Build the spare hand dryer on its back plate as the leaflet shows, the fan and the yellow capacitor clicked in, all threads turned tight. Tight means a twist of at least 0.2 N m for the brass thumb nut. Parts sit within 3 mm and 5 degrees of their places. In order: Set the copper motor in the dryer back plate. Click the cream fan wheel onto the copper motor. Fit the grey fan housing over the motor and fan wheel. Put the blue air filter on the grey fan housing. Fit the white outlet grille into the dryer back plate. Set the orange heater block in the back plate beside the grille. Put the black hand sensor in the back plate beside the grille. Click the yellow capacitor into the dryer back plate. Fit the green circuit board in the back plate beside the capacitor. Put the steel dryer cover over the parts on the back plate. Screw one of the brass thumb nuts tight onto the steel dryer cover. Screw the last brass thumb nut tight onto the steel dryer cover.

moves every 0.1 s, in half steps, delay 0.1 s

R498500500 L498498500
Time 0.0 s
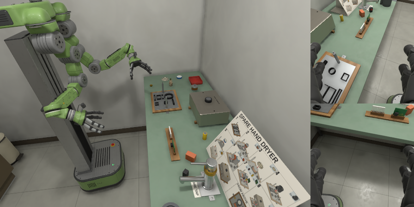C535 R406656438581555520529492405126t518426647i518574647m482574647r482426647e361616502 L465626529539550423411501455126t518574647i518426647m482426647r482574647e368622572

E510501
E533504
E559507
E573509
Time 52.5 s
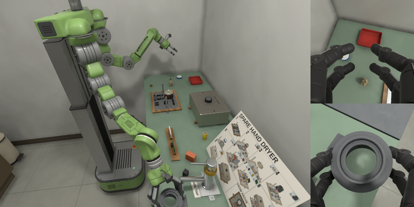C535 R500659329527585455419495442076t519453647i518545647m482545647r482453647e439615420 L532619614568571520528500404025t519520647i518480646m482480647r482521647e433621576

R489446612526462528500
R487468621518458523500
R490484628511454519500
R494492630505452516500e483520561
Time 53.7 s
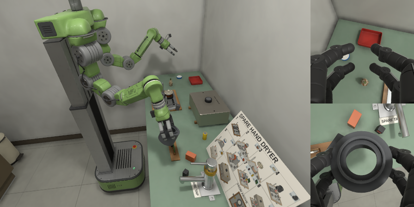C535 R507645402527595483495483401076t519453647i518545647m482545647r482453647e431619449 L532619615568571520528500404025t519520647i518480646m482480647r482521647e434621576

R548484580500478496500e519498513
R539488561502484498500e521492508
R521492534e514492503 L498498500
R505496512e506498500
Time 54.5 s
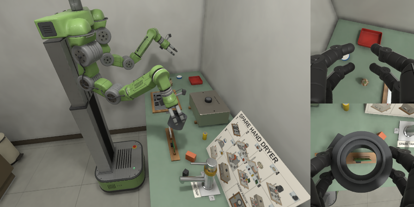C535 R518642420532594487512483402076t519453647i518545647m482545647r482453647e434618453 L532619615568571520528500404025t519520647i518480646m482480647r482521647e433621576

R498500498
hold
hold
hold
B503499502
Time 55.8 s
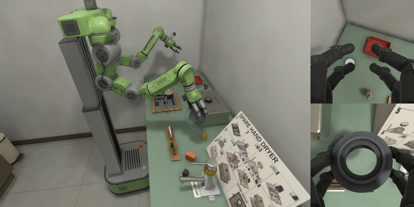C535 R556643433533594492524483404076t519453647i518545647m482545647r482453647e472618455 L545620627564571528540500409025t519520647i518480646m482480647r482521647e453621577

B540488528
R489494501 B532490522
B521493515
B510497507
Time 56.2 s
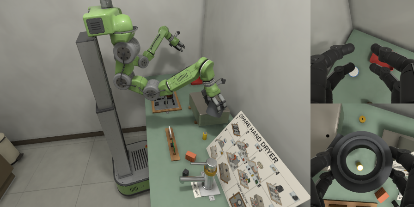C535 R577643442533594494531483406076t519453647i518545647m482545647r482453647e487618457 L552620635562571533547500412025t519520647i518480646m482480647r482521647e461621578

hold
hold
hold
hold
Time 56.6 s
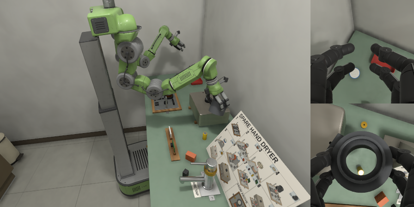C535 R579642444534594494532483407076t519453647i518545647m482545647r482453647e490618458 L552619637562571534548500412025t519520647i518480646m482480647r482521647e463621578

hold
hold
hold
hold
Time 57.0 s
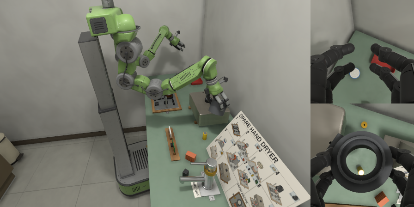C535 R579642444534594494532483407076t519453647i518545647m482545647r482453647e490618458 L552619637562571534548500412025t519520647i518480646m482480647r482521647e463620579

hold
R490494520499496502500
R488494542501490504500
R483492564502484509500
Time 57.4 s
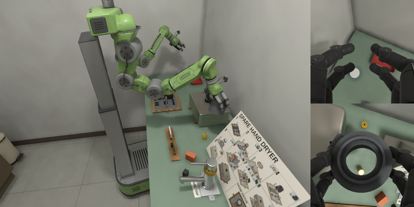C535 R579642445533594495533483407076t519453647i518545647m482545647r482453647e490618458 L552619637562571534548500412025t519520647i518480646m482480647r482521647e463621579

R479488579500478513500
R472486594500468515500
R467488605500462515500
R462490614499456510500e493486525
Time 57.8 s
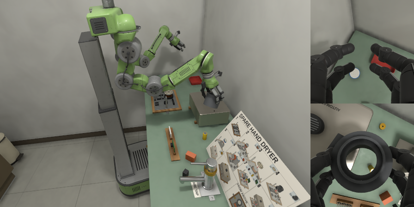C535 R574640464525597500552487416076t519453647i518545647m482545647r482453647e489613463 L552619637562571534548500412025t519520647i518480646m482480647r482521647e463621579

R457492617496450505500e490496528
R453494615495446503500e484502526
R449498614496444501500e482502524
R444504613496442501500e479504523
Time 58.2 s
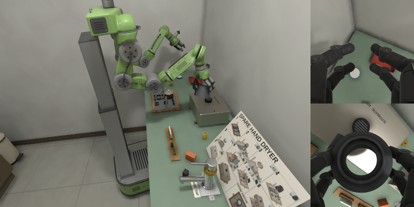C535 R565639488521598504579486440076t519453647i518545647m482545647r482453647e485613469 L552619637562571534548500412025t519520647i518480646m482480647r482521647e463621579

R440508610496440501500e479502521
R435512606496438501500
R432518603498438499500
R425526597499440502500
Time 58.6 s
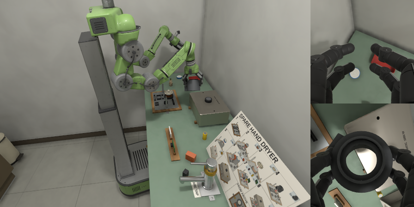C535 R552641512518598508597484480076t519453647i518545647m482545647r482453647e480615473 L552619637562571534548500412025t519520647i518480646m482480647r482521647e463621579

R423528590503442505500
R421532583513444512500
R426534574523448519500
R431534565531454528500
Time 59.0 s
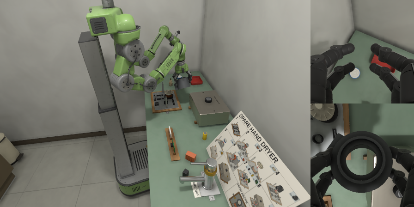C535 R536647531508598519597489519076t519453647i518545647m482545647r482453647e477617474 L552619637562571534548500412025t519520647i518480646m482480647r482521647e463621579

R436534562538458532500e505524497 Le502498501
R439532559543462531500
R439532557543468530500
R448540547537474523500
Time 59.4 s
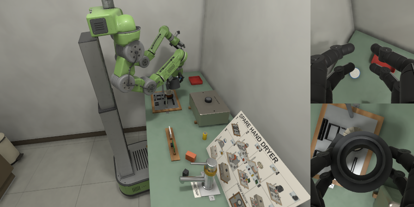C535 R523654543482591539590499544076t519453647i518545647m482545647r482453647e477621473 L552620637562571534548500412025t519520647i518480646m482480647r482521647e463621579

R460550536527480514500
R477550520517490507500
R492544506508496502500 L499498498
R499526498
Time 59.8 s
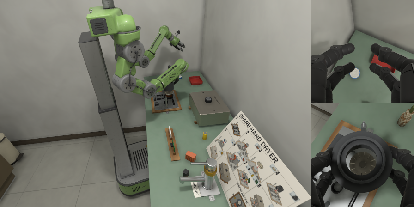C535 R514663552465579551583500556076t519453647i518545647m482545647r482453647e476627473 L552619637562571534548500412025t519520647i518480646m482480647r482521647e463620579

hold
hold
hold
hold
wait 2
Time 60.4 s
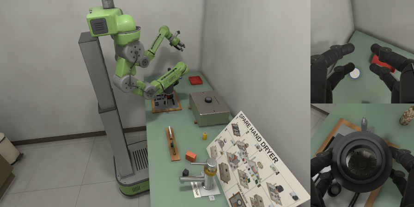C535 R514666552465578552582499557076t519453647i518545647m482545647r482453647e476628472 L552619637562571534548500412025t519520647i518480646m482480647r482521647e463620579

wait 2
R502504499501498502500
R504512499501498504500
R502522499501498502500
R499526498
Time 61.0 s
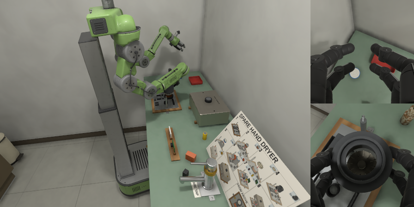C535 R515669552463577552582501558076t519453647i518545647m482545647r482453647e477628473 L552619637562571534548500412025t519520647i518480646m482480647r482521647e463620579

R499526498
R499526498
R499524498
R499520498
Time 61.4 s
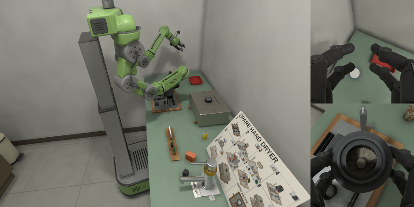C535 R515674552463577552581500558076t519453647i518545647m482545647r482453647e477629473 L552619637562571534548500412025t519520647i518480646m482480647r482521647e463620579

R499518498
R499516498
R498514499
R498510499
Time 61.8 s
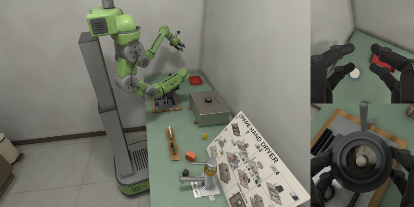C535 R515678552463577552582500558076t519453647i518545647m482545647r482453647e477631473 L552619637562571534548500412025t519520647i518480646m482480647r482521647e463620579

R499510498
R499510498
R499510498
R499510498
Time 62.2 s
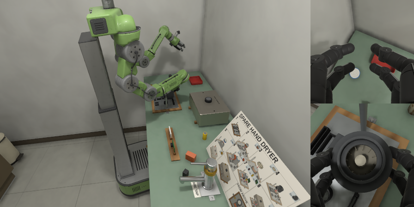C535 R515681552463577552582500558076t519453647i518545647m482545647r482453647e477631473 L552619637562571534548500412025t519520647i518480646m482480647r482521647e463620579

R499510498
R499508498
hold
hold
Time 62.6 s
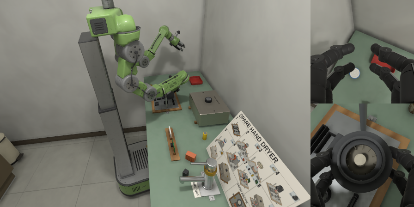C535 R515682552463577552582500558076t519453647i518545647m482545647r482453647e477632473 L552619637562571534548500412025t519520647i518480646m482480647r482521647e463620579

hold
R501498498500500500500
hold
hold
R498500499
R499498498
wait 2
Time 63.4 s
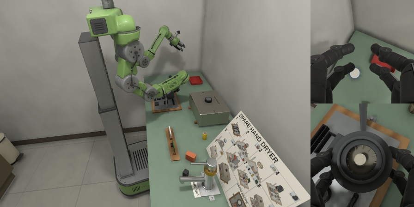C535 R515682552463577552582500558076t519453647i518545647m482545647r482453647e477632473 L552619637562571534548500412025t519520647i518480646m482480647r482521647e463620579

hold
Rt500517498i501475496m501475496r501527496
Rt500508499i500488499m500488499r500513499
Rt500499500i500500501m500500501r500500501
Ri500501500m500501500r500499500
Rt500499500i500501500m500501500r500499500
Rt500499500i500502500m500502500r500499500
Rt500497500i500503500m500503500r500497500
Rt500493500i500508500m500508500r500493500
R498500499t500495500r500494500
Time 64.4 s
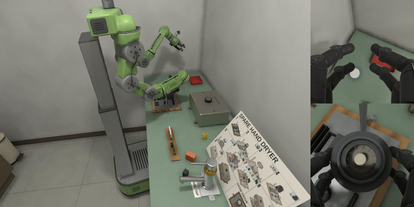C535 R515682552463577552582500558083t519449646i518548647m482548647r482450647e477632473 L552619637562571534548500412025t519520647i518480646m482480647r482521647e463620579

Rt500498500m500504500r500497500
hold
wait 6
R499494498
R499486498
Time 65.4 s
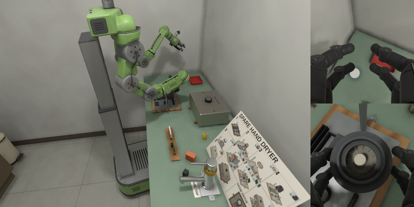C535 R515682552463577552582500558094t519445647i518555647m482555647r482445647e477631473 L552619637562571534548500412025t519520647i518480646m482480647r482521647e463620579

R496472499
R496456499498500501500
R499446498
R501444498500500500500
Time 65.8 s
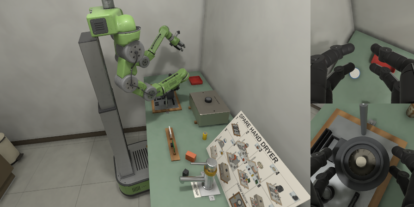C535 R515675552463577551582501558094t519445647i518555647m482555647r482445647e477629473 L552619637562571534548500412025t519520647i518480646m482480647r482521647e463620579

R499460498
R498480499
hold
hold
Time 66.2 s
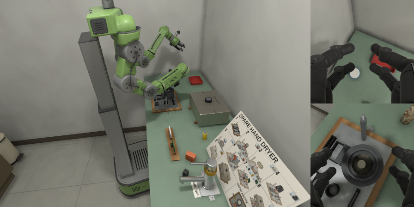C535 R515668552463577552582500558094t519445647i518555647m482555647r482445647e477628473 L552619637562571534548500412025t519520647i518480646m482480647r482521647e463620579

R501498496 L498500499t500501500i500499500m500499500
R507484490498502499500 L498516501500498500500t500506500i500493500m500494500r500506500
R516470480494506498500 L497534503499496502500t500512500i500488500m500488500r500511500
R529464465486512492500 L496552507498494506500t500515500i500484500m500484500r500516500
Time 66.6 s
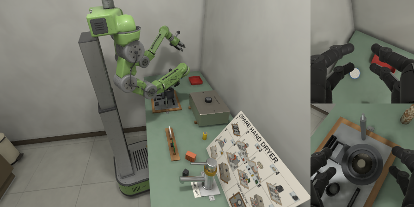C535 R516667551463578551582501557094t519445647i518555647m482555647r482445647e477627473 L552621637562571534548500412029t519522647i518478646m482478647r482522647e463621578

R541466454477520485500 L493566508498492508500t500515500i500484500m500484500r500516500
R549468446469528478500 L495580511496490507500
R550468444464532473500 L494592515493486508500
R551468442463536470500 L493600517494484505500
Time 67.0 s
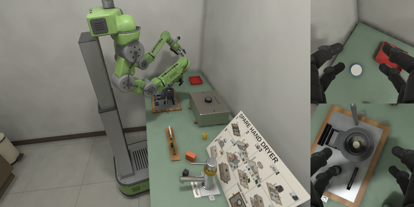C535 R525661542478587543589500545094t519445647i518555647m482555647r482445647e477623472 L551635640556575536553500415064t519540647i518460647m482461647r482540647e461624577

R555468441463540470500 L491606516498484501500
R558466438466546475500 L492602514501486498500
R564462431473552479500e512488508 L492594512502486499500e490518491
R570462425485558487500e520486504 L493582508502488499500e490522491
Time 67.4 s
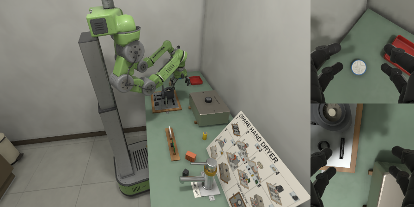C535 R539653528508598519598489515094t519445647i518555647m482555647r482445647e477619472 L550659644550577540563499422067t519541647i518458646m482459647r482542647e458630574

R576460420495562494500e527478502 L494570505502492501500e493520494
R576460418500562500500e534472499 L498554501e497514497
R574460420504562499500e538472499 L500538500e499508498
R571462423506562500500e539476495 L498522499
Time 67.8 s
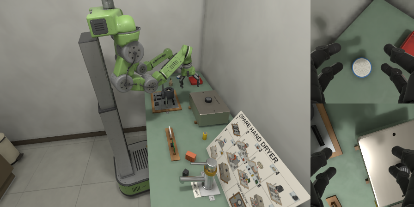C535 R553646513517598510596486477094t519445647i518555647m482555647r482445647e481616472 L549672645548577543567500426067t519541647i518458646m482459647r482542647e457633573

R571460423506562500500
R573458422509562498500
R573460422509562497500
R574460420512560489500
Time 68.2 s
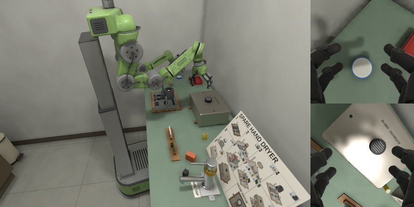C535 R569638497520598507576489436094t519445647i518555647m482555647r482445647e490609471 L549675646548577543567500426067t519541647i518458646m482459647r482542647e457633573

R574460420516556482500
R568464424519550472500
R565464428519546464500e505530476 Le502498501
R560468432519540458500
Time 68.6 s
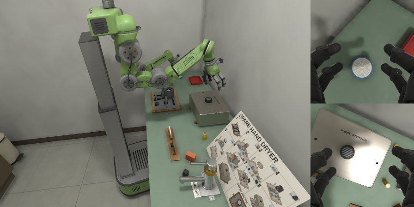C535 R585630481534594508543492410094t519445647i518555647m482555647r482445647e496607467 L549675646548577543567500426067t519541647i518458646m482459647r482542647e457633573

R557468435517534455500
R553470441516526459500
R547476447512520466500
R540480458509516476500
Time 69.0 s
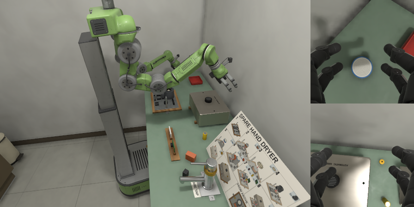C535 R600622465563578508515498401094t519445647i518555647m482555647r482445647e495614461 L549675645548577543567500426067t519541647i518458646m482459647r482542647e457633573

R530484469507510483500
R515490484
hold
hold
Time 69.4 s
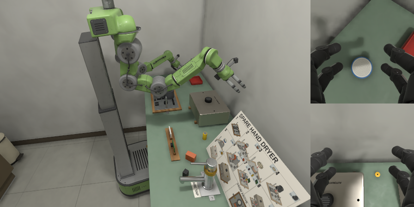C535 R605619460570571506509500400094t519445647i518555647m482555647r482445647e496615460 L549675645548577543567500426067t519541647i518458646m482459647r482542647e457633573

hold
R498500499500502500500
R498500499 L498502499
L500518500
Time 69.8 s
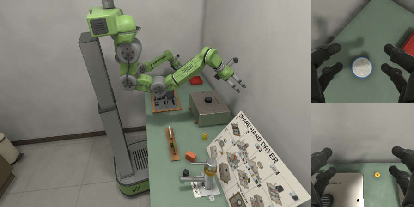C535 R605620460570571506508500400094t519445647i518555647m482555647r482445647e496615460 L549675645548577543567500426067t519541647i518458646m482459647r482542647e457633573

L502536501
L502544501501498498500
L501542502
L500538500
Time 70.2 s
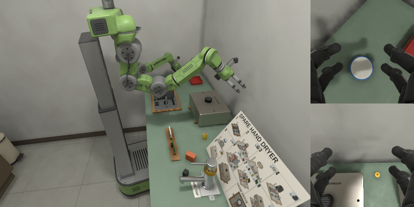C535 R605620460570571506508500400094t519445647i518555647m482555647r482445647e496615460 L550681646548577543567500426067t519541647i518458646m482459647r482542647e457634573

L498532499
L496528499
L498524499
L498518499
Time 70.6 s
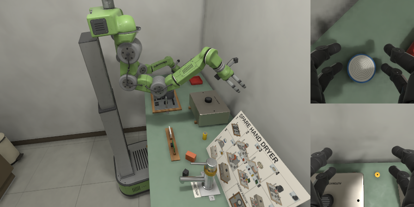C535 R605620460570571506508500400094t519445647i518555647m482555647r482445647e496615460 L550689646548576543567500426067t519541647i518458646m482459647r482542647e457635573

R498498499 L498514499
hold
hold
hold
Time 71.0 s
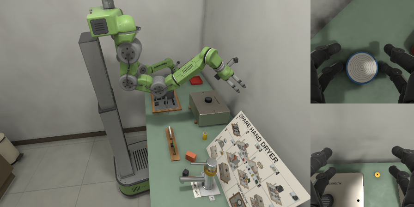C535 R605620460570571506508500400094t519445647i518555647m482555647r482445647e496615460 L550692646548576543567500426067t519541647i518458646m482459647r482542647e457635574

hold
hold
hold
L499498498
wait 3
Lm500510500r500490500
hold
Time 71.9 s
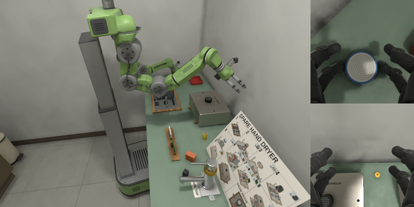C535 R605620460570571506508500400094t519445647i518555647m482555647r482445647e496615460 L550692646548576543567500426067t519541647i518458646m482459647r482541647e457635573

hold
Lm500504500r500496500
Lm500506499r500494499
Lm500509499r500491499
Lm500511498r500488498
Lm500513498r500486498
Lm500515497r500485497
Lm500517497r500484497
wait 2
L498478499
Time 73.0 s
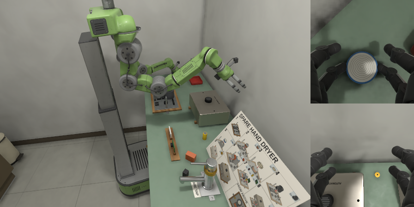C535 R605620460570571506508500400094t519445647i518555647m482555647r482445647e496615460 L550692646548576543567500426068t519542647i518458646m482467647r482533647e457635573

L498456499
L498434499499502502500
L497424497499504502500
L496412493497506503500
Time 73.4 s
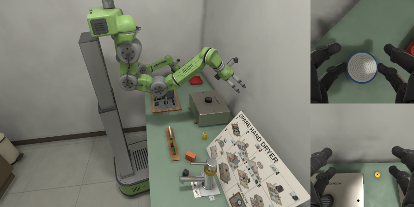C535 R605620460570571506508500400094t519445647i518555647m482555647r482445647e496615460 L550684646548577543567500426068t519542647i518458646m482467647r482533647e457634573

L493410489494510505500e504486507
L493416489497510503500e506488508
L494434492497508503500e506488508
L495462494e505490506
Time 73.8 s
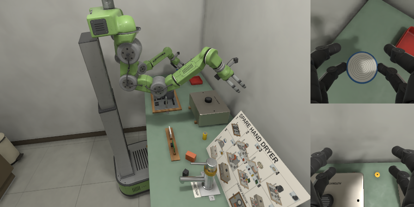C535 R605620460570571506508500400094t519445647i518555647m482555647r482445647e496615460 L549667644549578539563500422068t519542647i518458646m482467647r482533647e457632574

L499486498e503496503
L498498499e502500501
hold
L498498499
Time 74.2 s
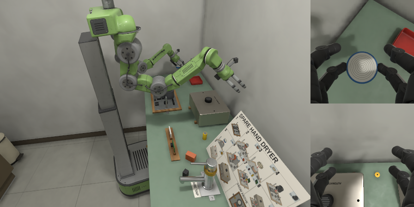C535 R605620460570571506508500400094t519445647i518555647m482555647r482445647e496615460 L548662643548579537561500421068t519542647i518458646m482467647r482533647e458631575

B495497498
B487491494
B477484490
B468478486
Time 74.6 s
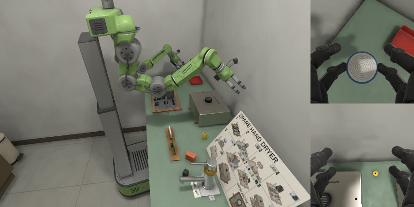C535 R602620454570571504506500400094t519445647i518555647m482555647r482445647e491615455 L548663638549580536560499420068t519542647i518458646m482467647r482533647e455631570

B460473482
B454468479
B449465477
B445463475
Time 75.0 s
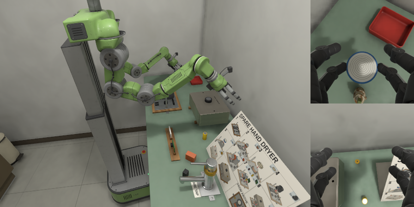C535 R586619429570571501501500400094t519445647i518555647m482555647r482445647e479615440 L541662616551579534556499417068t519542647i518458646m482467647r482533647e448631556

B443462474
B443462475
B445463476
B448465476
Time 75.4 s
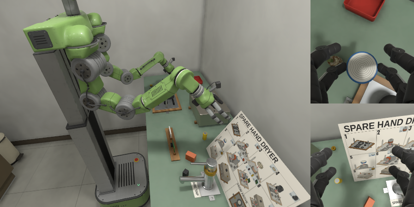C535 R558619392570571496493500400094t519445647i518555647m482555647r482445647e450615409 L529662582553579530549500413068t519542647i518458646m482467647r482533647e430631528

B453468478
B460472482
B467477486
B476484489
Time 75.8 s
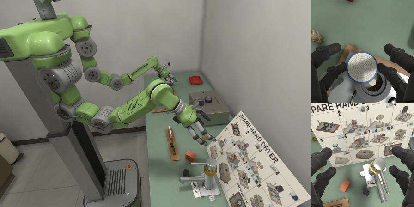C535 R540619370570571492488501401094t519445647i518555647m482555647r482445647e435615394 L520661561555579527544500410068t519542647i518458646m482467647r482533647e420631514

B485490493
hold
hold
hold
